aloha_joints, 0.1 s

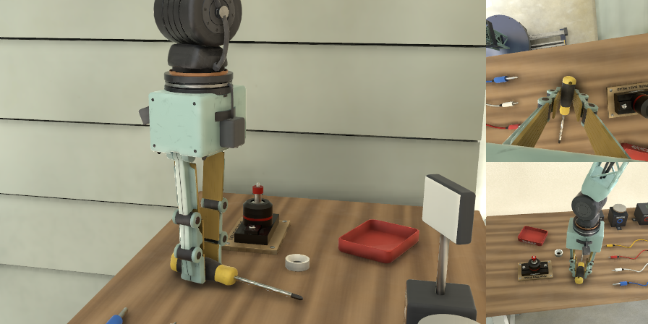R joints 36 41 121 0 18 70, 554 -382 881, 0 0 -100, 96 -28 0, 32. Torso joints 161. Camera -237 -620 1234, 94 21 -25, 22 -98 0
[0.631, 0.710, 2.115, 0.006, 0.312, 1.214, 0.18, 0.161]

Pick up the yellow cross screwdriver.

[0.629, 0.671, 2.111, 0.003, 0.356, 1.219, 0.15, 0.161]
